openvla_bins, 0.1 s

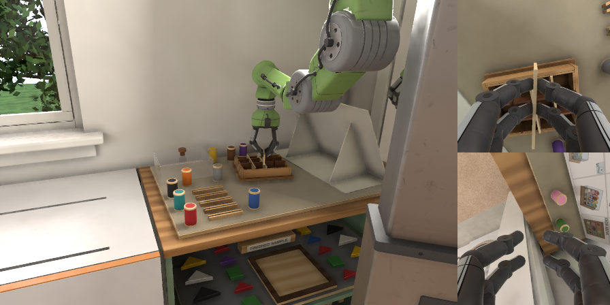R 631 -178 1181, -14 80 58, -99 -14 -4, 24, tips 18 -20 147, 18 20 147, -18 20 147, -18 -20 147. L 119 -2 1095, 0 94 34, -100 -1 5, 0, tips 18 8 145, 18 -6 146, -18 -6 146, -18 8 145. Base. Camera 494, 1 -94 -35

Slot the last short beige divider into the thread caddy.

128 128 128 128 128 128 47 128 128 128 128 128 128 128 128 128 128 128 128 138 127 137 127 116 124 0 128 128 128 128 128 128 128 128 128 128 128 128 128 128 128
